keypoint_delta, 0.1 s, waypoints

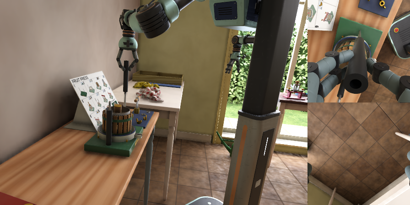R 635 161 1771, 0 100 0, -79 0 -62, 126, tips 0 -75 146, 12 74 147, -12 74 147. L -126 124 1124, -2 100 1, 99 2 11, 12, tips 0 15 145, 12 -15 146, -12 -13 146. Base. Camera 1228, 2 25 97, 100 -7 0

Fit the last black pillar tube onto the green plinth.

R500500500501500500501500500 L505509500488499498512500501t500482492i500515494m500514494 B500500500
